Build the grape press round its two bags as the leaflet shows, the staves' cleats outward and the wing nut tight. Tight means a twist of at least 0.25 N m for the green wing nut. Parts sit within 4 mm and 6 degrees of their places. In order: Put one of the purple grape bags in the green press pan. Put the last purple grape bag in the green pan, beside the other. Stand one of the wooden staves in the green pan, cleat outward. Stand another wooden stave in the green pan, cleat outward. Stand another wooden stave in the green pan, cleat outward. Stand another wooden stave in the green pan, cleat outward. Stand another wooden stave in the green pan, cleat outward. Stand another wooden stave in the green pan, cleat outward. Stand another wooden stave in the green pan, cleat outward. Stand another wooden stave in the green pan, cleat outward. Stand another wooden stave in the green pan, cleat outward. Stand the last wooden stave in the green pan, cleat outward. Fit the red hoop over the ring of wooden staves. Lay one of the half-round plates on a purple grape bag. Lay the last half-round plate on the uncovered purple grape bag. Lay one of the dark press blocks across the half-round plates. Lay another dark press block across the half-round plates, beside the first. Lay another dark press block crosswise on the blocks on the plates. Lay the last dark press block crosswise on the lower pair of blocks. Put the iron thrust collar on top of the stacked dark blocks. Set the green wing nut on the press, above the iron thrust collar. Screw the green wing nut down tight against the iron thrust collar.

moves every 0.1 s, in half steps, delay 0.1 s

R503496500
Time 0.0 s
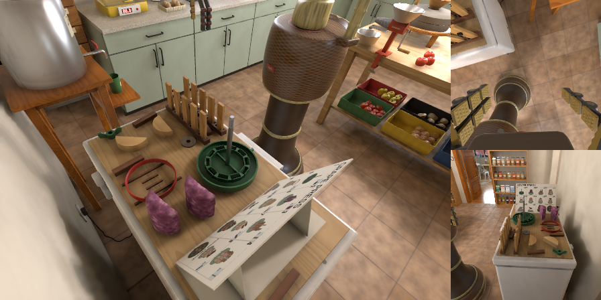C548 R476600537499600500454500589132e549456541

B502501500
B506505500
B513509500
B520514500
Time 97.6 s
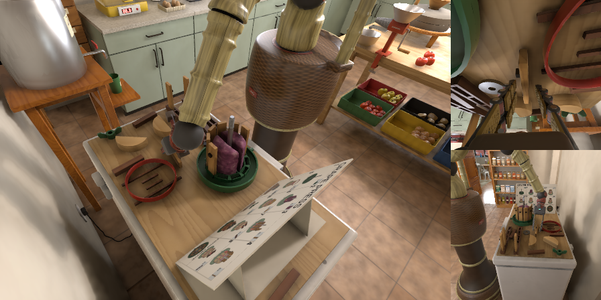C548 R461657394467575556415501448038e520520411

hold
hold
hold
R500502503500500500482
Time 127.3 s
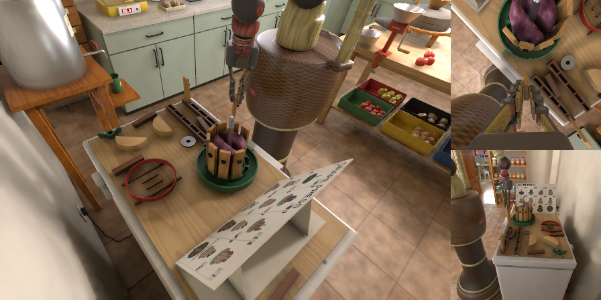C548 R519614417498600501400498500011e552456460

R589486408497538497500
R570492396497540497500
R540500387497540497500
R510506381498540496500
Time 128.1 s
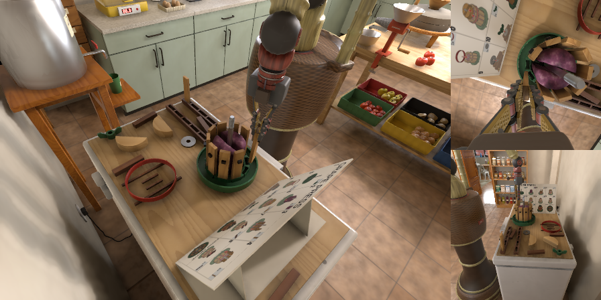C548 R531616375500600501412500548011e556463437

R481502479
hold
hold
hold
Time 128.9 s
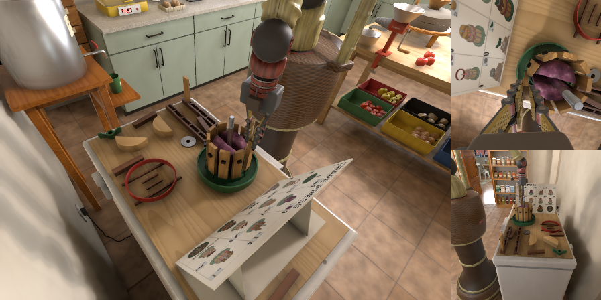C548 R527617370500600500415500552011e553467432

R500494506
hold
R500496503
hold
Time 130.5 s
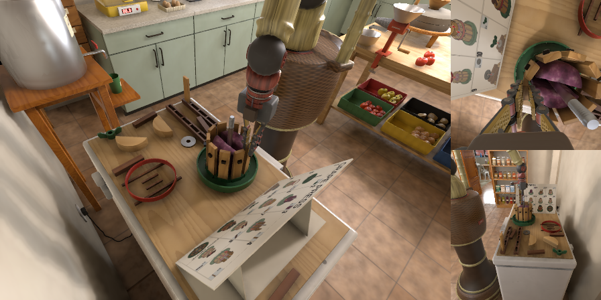C548 R526625371500600499415501552011e550471429

hold
hold
hold
hold
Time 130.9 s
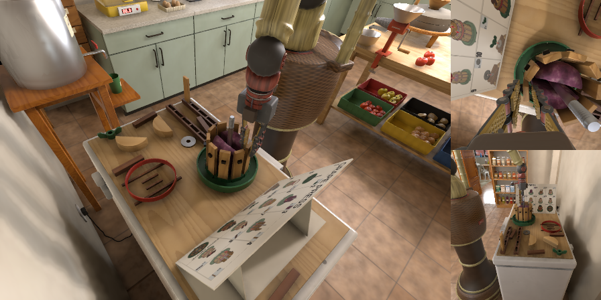C548 R526626371500600499415501552026e550472429

hold
hold
hold
hold
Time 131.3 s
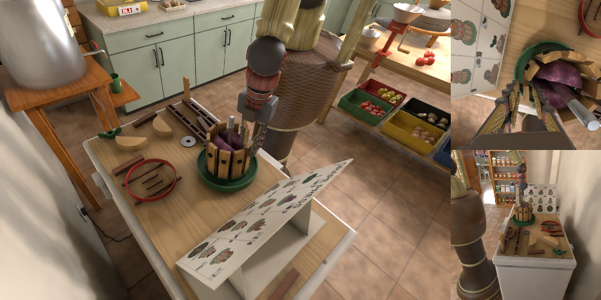C548 R526626371500600499415501552026e550471429

hold
hold
hold
hold
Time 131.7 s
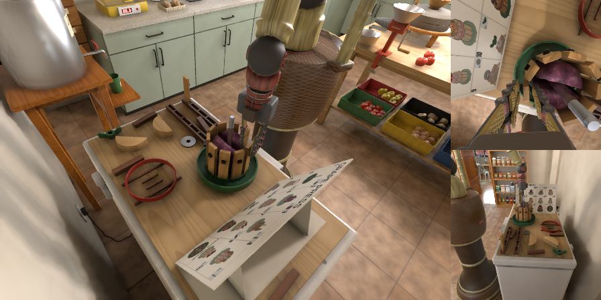C548 R526626371500600499415501552026e550471429

R501478501
R502460504
R500452514
R497458535500498500508
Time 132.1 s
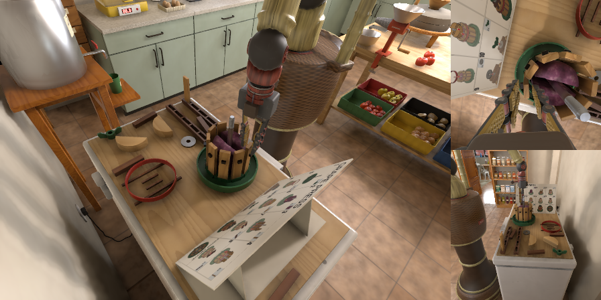C548 R526621371500600499415501552026e551469431

R490462570500490500500
R478464600501484499500
R467472620501476499500
R455480625501470501500
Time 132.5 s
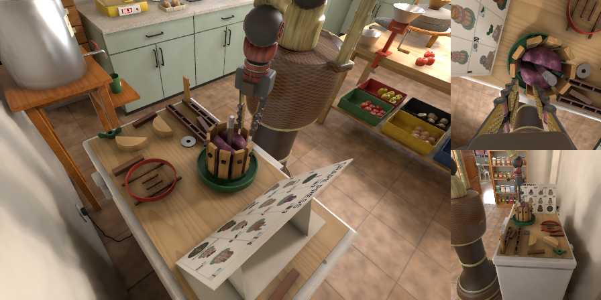C548 R522614389501600499410501543034e552460445

R443492622501464501500
R435500617503462500500
R427506613503458500500
R420508609501456501500
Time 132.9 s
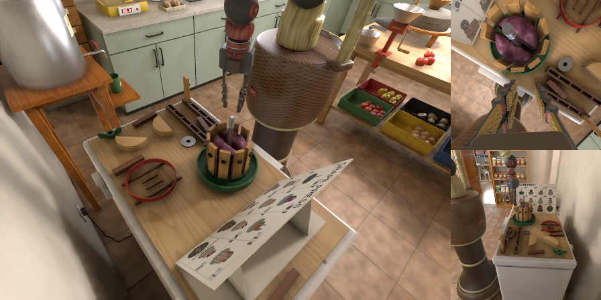C548 R511613410501600499402501522034e549458455

R419512610501454501500
R419512610503454503500
R422512610503454503500
R422512610503454503500
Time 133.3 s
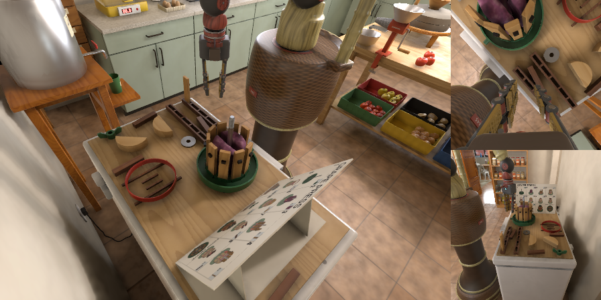C548 R493616434501600499401501486034e539458465

R422512610501454501500
R423512612501454501500
R425512613503454503500
R426512612502454504500
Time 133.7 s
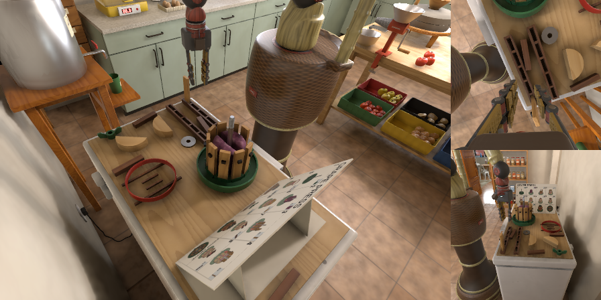C548 R477619456501600499410501456034e529461474

R434514600503460503500
R446518584503468503500
R466528554503480503500
R487536526501490501500
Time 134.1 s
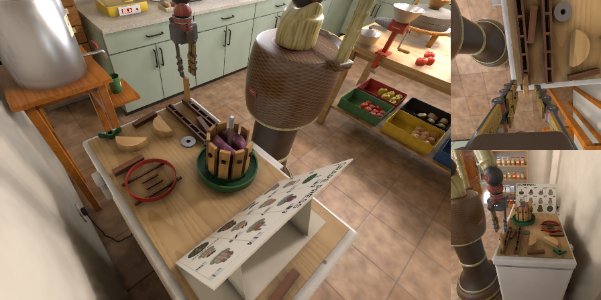C548 R466623473501600499423500437034e521465481

R499540507
R501538501
R501524499
hold
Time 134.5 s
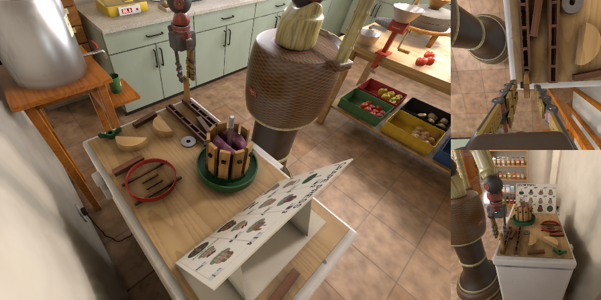C548 R466630473501600500424501436034e516469481

hold
hold
hold
hold
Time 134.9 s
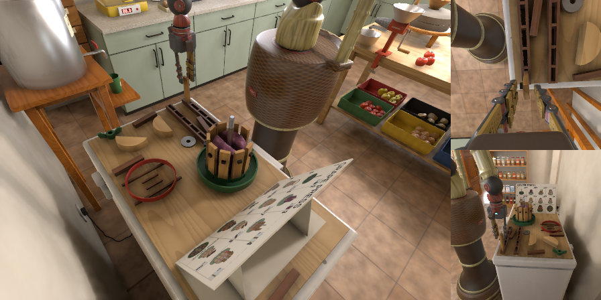C548 R466631473500600500423500436034e516470481

R503498500
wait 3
R503498500501498501483
R503498500501498501466
R504498498
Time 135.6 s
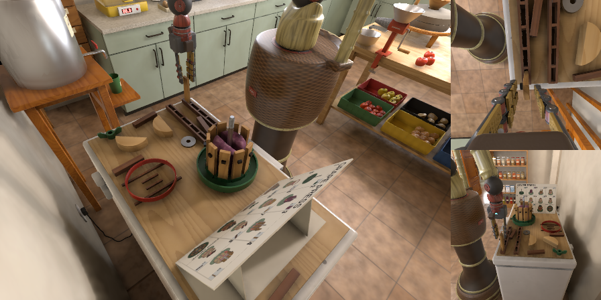C548 R466631473500600500424500435034e516470481

R503498500
hold
hold
hold
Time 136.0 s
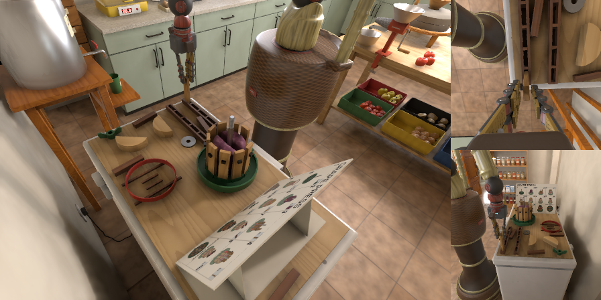C548 R466631473500600501424500435014e516470481

hold
hold
R501494501
R501476501
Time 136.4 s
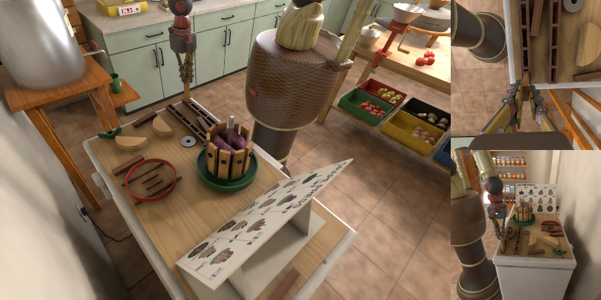C548 R466631473500600501424500435011e516470481

R504458498
R512454490
R526462478500504500500
R551470449500510500500
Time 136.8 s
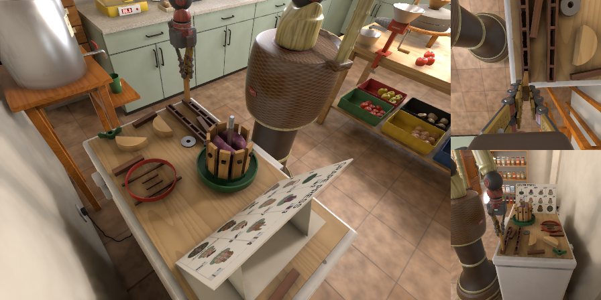C548 R467625472500600501424500435011e520466481

R575474422500514500500
R593478403500516500500
R600480399499518499500
R601482397497520497500
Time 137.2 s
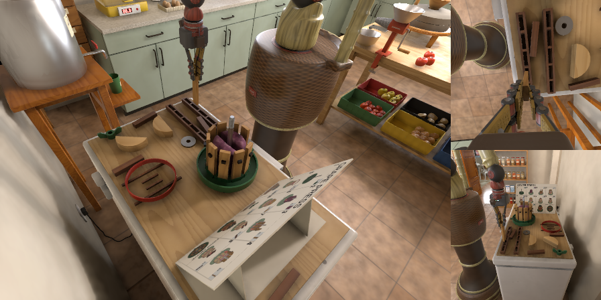C548 R480620459499600501419500442011e531461475

R600484399497520497500
R600484399497520497500
R598484400497520497500
R598484400497520497500
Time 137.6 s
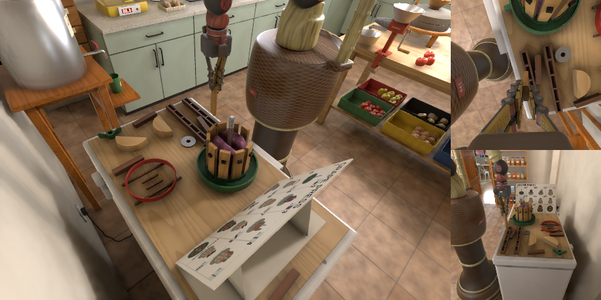C548 R500617438499600502411500454011e543457466

R598484398497520497500
R595482395497520497500
R591482394497522497500
R582484388497524497500
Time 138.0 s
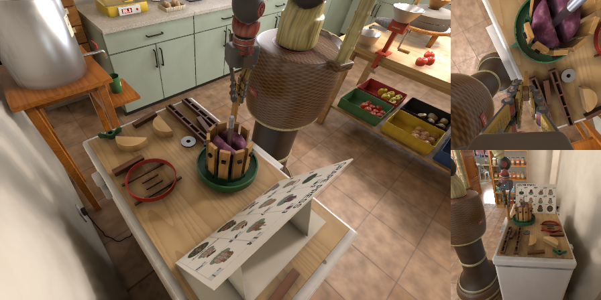C548 R519614417499600502406499466011e553456459

R570490384497526497500
R541500385497524497500
R515512396497522497500
R490520420497518497500
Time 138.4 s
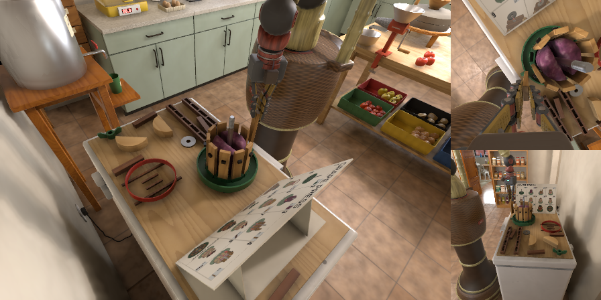C548 R533613394499600502402499483011e558458448

R480520448497512500500
R482510478497506500500
R493500496
hold
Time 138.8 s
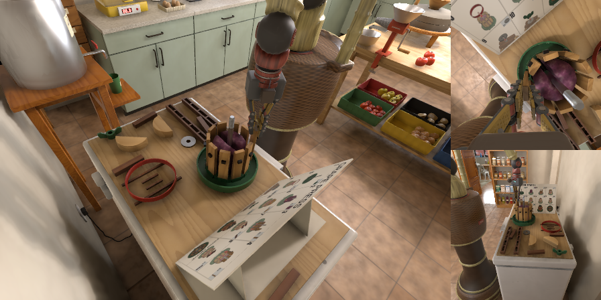C548 R530617381500600501400500492011e555463438

hold
hold
R494508500499500499500
R492520500
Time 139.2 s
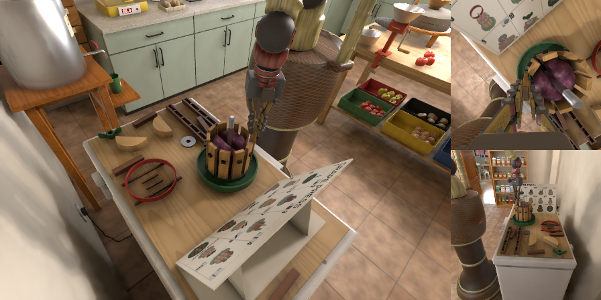C548 R530617381500600501400500492011e555463438

R493526504499502499500
R497526503
R500524503497500500500
R502524504497500500515
